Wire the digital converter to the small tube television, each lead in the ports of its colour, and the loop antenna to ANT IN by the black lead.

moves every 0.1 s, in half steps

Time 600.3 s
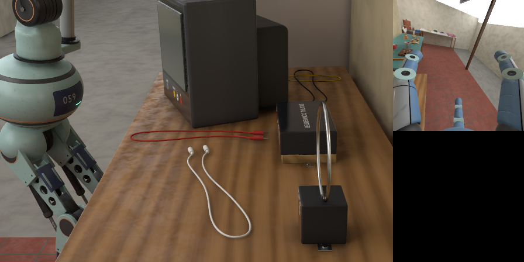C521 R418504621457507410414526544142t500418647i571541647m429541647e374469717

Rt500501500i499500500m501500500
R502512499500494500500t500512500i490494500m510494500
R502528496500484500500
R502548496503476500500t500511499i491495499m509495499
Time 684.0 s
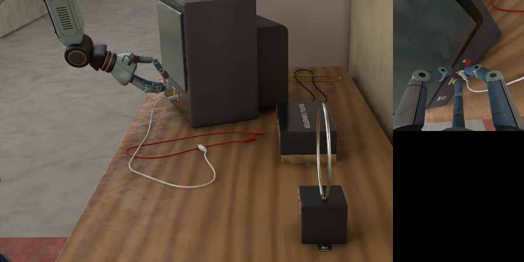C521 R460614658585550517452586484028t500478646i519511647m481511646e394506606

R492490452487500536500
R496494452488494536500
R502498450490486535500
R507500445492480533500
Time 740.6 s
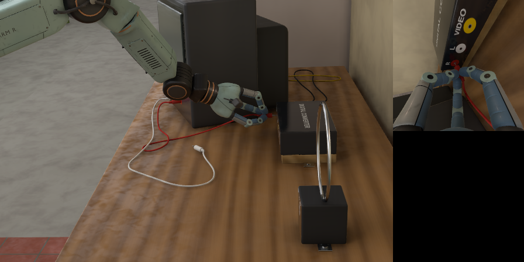C521 R529627616586546523450583524004t500493643i511504645m489503645e430537561

R505500495530500497500
R503500497520500499500
Ri490498495
R502500500
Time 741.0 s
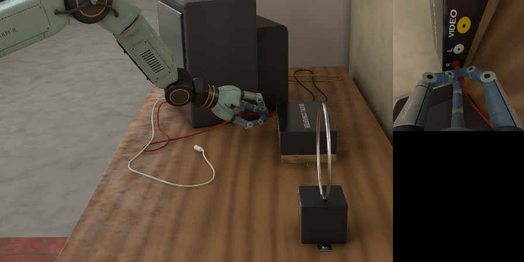C521 R529627616586542528450580534004t500493643i511504645m489504645e431537559

hold
R502500500496500499500m511498495
R504498501486500501500
R507498503476500502500
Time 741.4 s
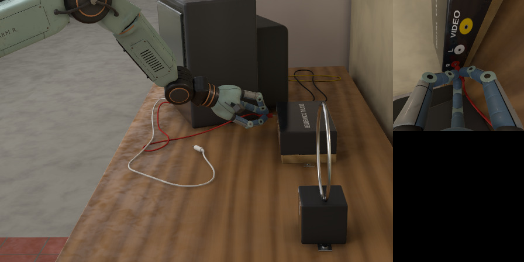C521 R530627616586544525450582528004t500493643i511504645m489504645e431536559

R509498502470500503500
R509498502468500503500i491497496m509497496
R509498504467500502500
R507500504467500502500
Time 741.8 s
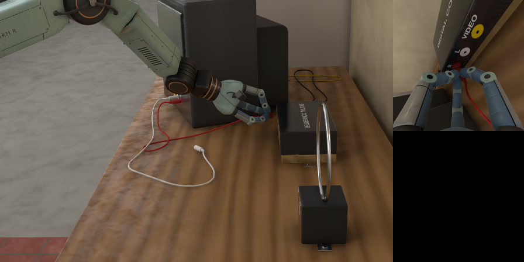C521 R531627616585550514449585509003t500493643i510505644m490502644e430538562

R503502505468500503500
R499500504470500503500m508499497
R499500502482500502500t500499501i497500499m504501499
R500502502t500498501m503502499
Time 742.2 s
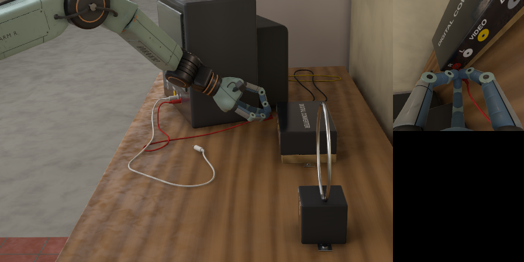C521 R531627617584554506447584494001t500492644i507504644m492503644e428540565

Rt500497502i501501501m500502501
Rt500498503i501501503m499502503
Rt500498501i501501501m499501501
Rt500499501i502502502m498501502
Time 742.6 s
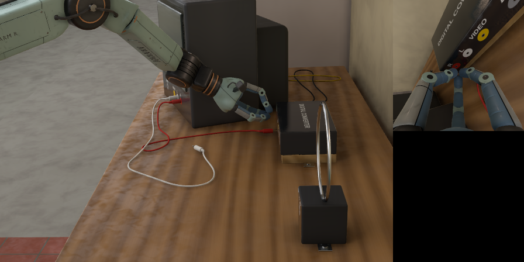C521 R531627617584554506447584494004t500489646i509505646m491505646e428541565

Rt500501500i499500500m502500500
R489498496500496498500t500501500i501500500m500501500
R473496490500490498500t500495500i504502500m496503500
R463496484500486498500t500490500i509505500m491505500
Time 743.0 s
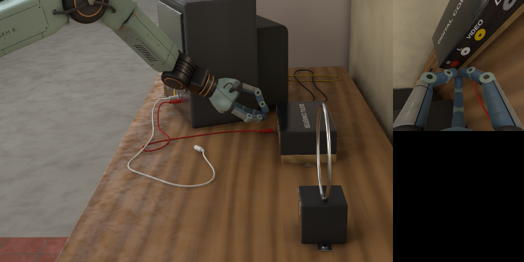C521 R528626616585553510448585491009t500487646i511506646m490506646e428537564

R459502483500482498500t500489501i509506501m490505501
R459510483500478502500i507504501
R463512484501478504500t500497500
R470512487501478506500
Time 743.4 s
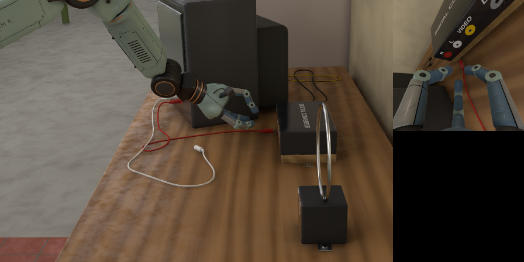C521 R519628612582553523449585483027t500478647i519511647m481511647e428529559

R477512491502482508500
R486508493501488506500
hold
hold
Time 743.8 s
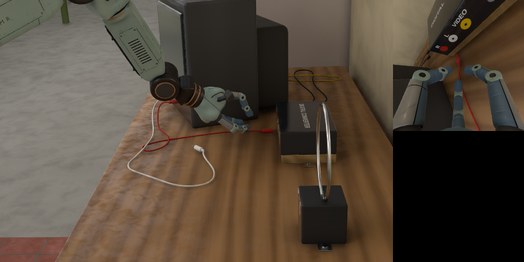C521 R517630611578556529448583480027t500478646i519511647m481511647e428526556

R505502503
R521504509500508500500
R539508516500516500500
R550510521500520500500
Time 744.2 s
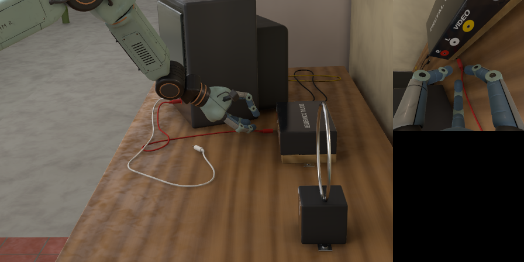C521 R522631614580556523447583484027t500478646i519511647m481511647e429530558

R555512522500520500500
R537516516500514500500
R518522508502508500500
R507524503
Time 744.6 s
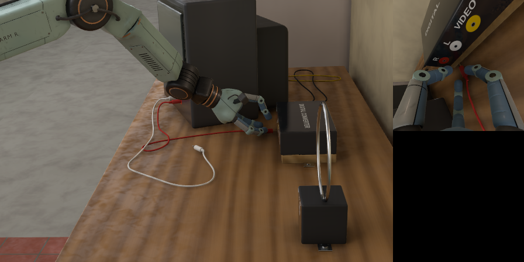C521 R529635616581556516445583490027t500478646i519511647m481511647e430541562

R502522501
R502514500500500500500
R500506500m500501500
Ri500502500
Ri500503500m500503500
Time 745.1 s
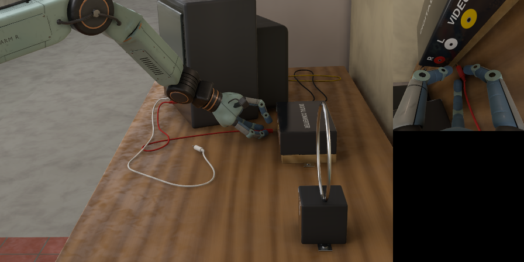C521 R529637616582556516445583490026t500478646i519509646m481509646e431543563

hold
R502508500i500504501
R502512501t500505500i495500501m505500501
Rt500511500i490497501m510496501
Rt500502500i498502500m502501500
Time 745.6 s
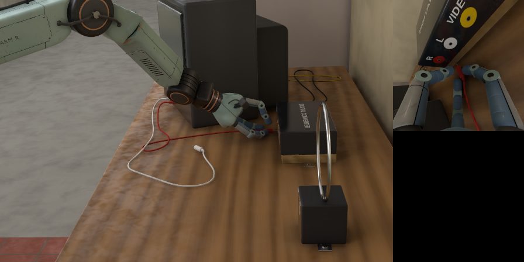C521 R530637617582556516445583490017t500483647i515506646m485506646e431544563

Rt500505498i493499497m507499497
Rt500508496i489497494m511497494
Rm511496495
Rm510497496
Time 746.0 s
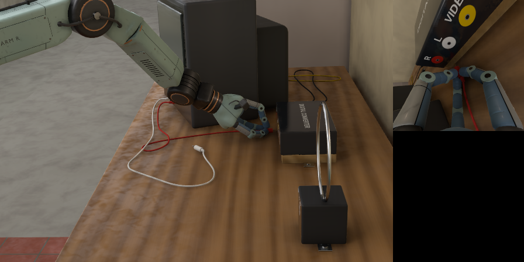C521 R530638617581556516445583490006t500491643i512503644m489503644e431545563

hold
hold
R500496500
R498490500
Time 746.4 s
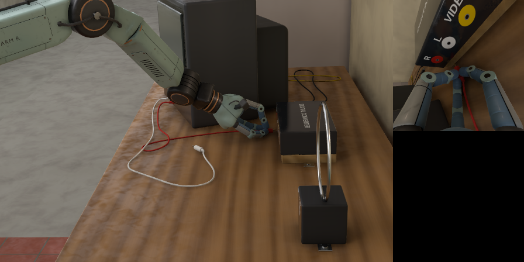C521 R530638617581556516445583490005t500492643i512503644m489503645e431544563

R492482500i490498496
R486476501
R484472502
R486468501
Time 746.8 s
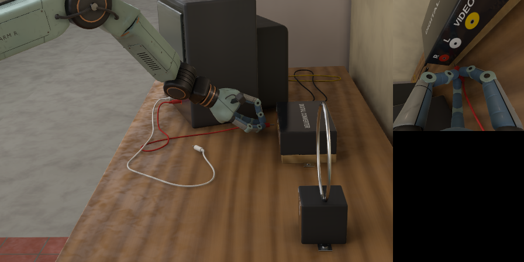C521 R527633617582556516445583490005t500492643i512503645m489503645e430539563

R490468500
R494472499m510498496
R498484500t500501500
hold
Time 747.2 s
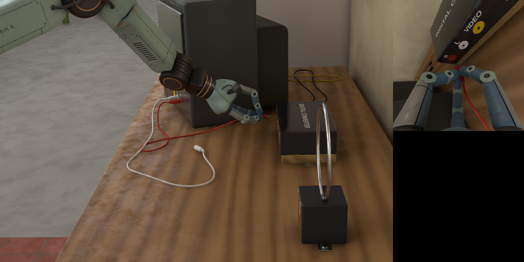C521 R526627617582556516445583490005t500492643i512503645m489503645e428534562

R500500500i489499495m510498495
hold
hold
R500498498510506500500
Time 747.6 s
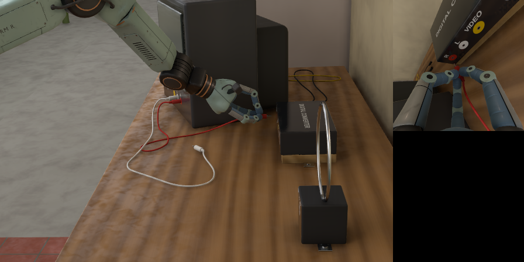C521 R526627617581556516445583490005t500492644i512503645m489503645e428534562

R497496497520512497500
R497496497526514498500
R497496497530514497500
R497496495526514496500
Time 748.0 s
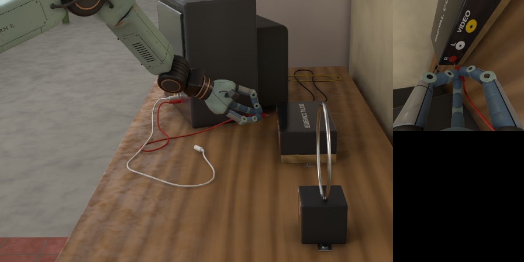C521 R525627616584552518446584510005t500492644i512503645m489503645e428533562

R497496497520512497500
R500498498512506499500
hold
hold
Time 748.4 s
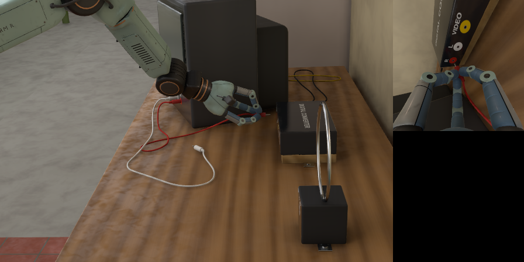C521 R525626616585549518448583521005t500492644i512503645m489503645e428533562

hold
R508500500500502500500
R515500501500504500500
R515502503
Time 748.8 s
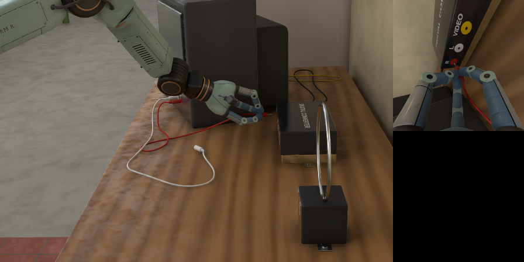C521 R527626615586549517448583522005t500492644i512503645m489503645e428534562

R511504504
R507506504m511499495
R507504504502500500500
R506502501512500499500
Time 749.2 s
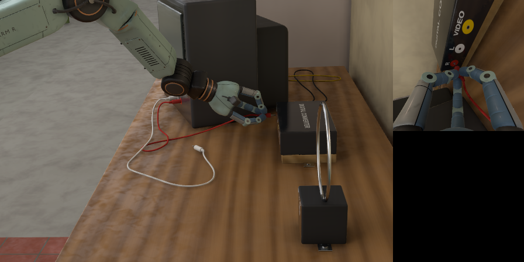C521 R529627616586549517448583523005t500492644i512503645m489504645e429536562

R505500497524500498500m510498495
R505500495530500497500
R505502495530500497500i488499495
R501502498518500498500
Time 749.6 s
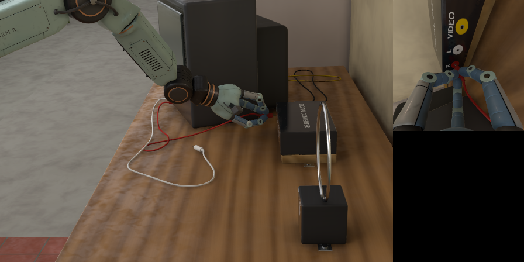C521 R530627616586544525450578537005t500492644i512503645m489504645e431537560

hold
R502498500502500500500
R502500500
Rt500499500
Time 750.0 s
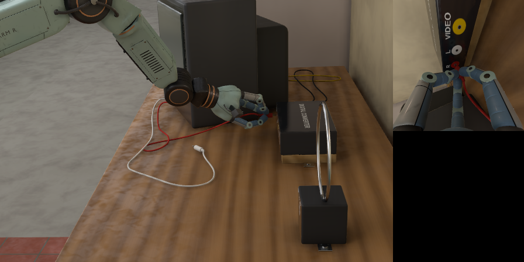C521 R530627616587542527450576541005t500493644i512503645m489504645e431537559

R502500500498500500500
R502498501486500501500t500501499i490498496m509497496
R503498503474500502500
R501498504470500503500
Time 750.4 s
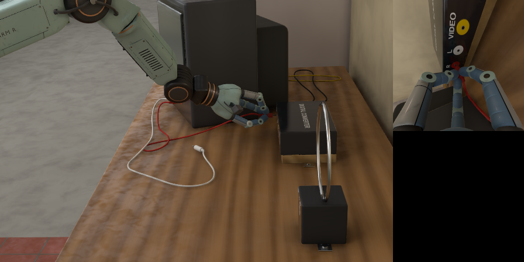C521 R530627616586545523449580533005t500492643i512503645m489504645e430536560

R501500504470500503500
R503500503467500502500
R501500504467500502500
R501500506468500503500
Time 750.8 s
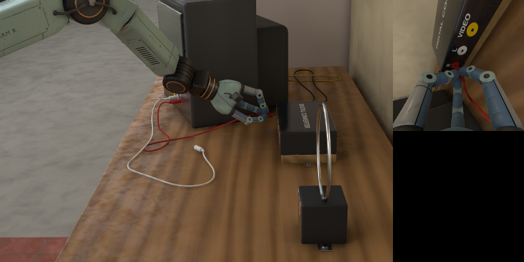C521 R530627616586550512448584514004t500493643i511503645m489503645e429538563

R501500504472500503500
R502500501494500501500
R501500498518500498500
R501500496530500497500
